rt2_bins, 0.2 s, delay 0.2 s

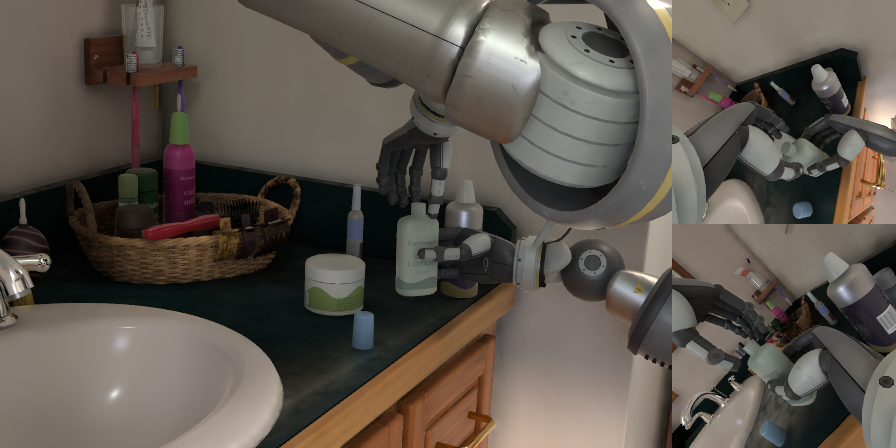R 515 61 952, 16 99 -1, 99 -16 0, 23, tips 13 19 105, 17 55 105, 4 55 105, -10 54 102, -23 52 92. L 515 61 1008, 0 0 -100, -99 16 0, 45, tips 12 -10 104, 18 -68 106, 3 -68 106, -11 -68 103, -23 -71 92. Camera -510 802 1318, 82 -50 -26, -51 -86 4

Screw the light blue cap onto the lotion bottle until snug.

0 128 128 128 128 128 128 229 128 128 128 128 128 128 128 128 128 128 128 128 128 128 128 121 147 117 128 129 172 121 128 128 128 128 128 128 128 128 128 128 128 128 128 128 128
